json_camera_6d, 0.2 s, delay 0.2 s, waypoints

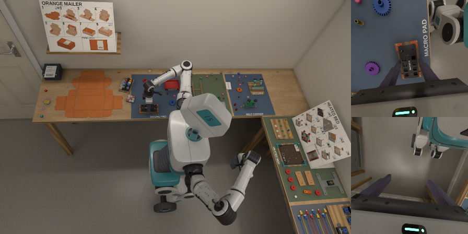R 350 330 1397, -10 50 86, -11 -86 49, 128. L -203 -76 1841, -10 50 86, 8 87 -50, 64. Base. Camera 2394, 10 -51 -86
{"right": {"position": [0.350, 0.330, 1.397], "rotation": [-0.989, 0.045, -0.138, -0.108, -0.862, 0.495], "gripper": 0.128}, "left": {"position": [-0.203, -0.076, 1.841], "rotation": [0.992, -0.021, 0.124, 0.081, 0.865, -0.495], "gripper": 0.064}, "base": [0.000, 0.000, 0.000]}

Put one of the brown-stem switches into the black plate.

{"right": {"position": [0.350, 0.330, 1.397], "rotation": [-0.989, 0.045, -0.138, -0.108, -0.862, 0.495], "gripper": 0.128}, "left": {"position": [-0.218, -0.116, 1.815], "rotation": [0.992, -0.018, 0.124, 0.078, 0.863, -0.499], "gripper": 0.064}, "base": [0.000, 0.000, 0.000]}
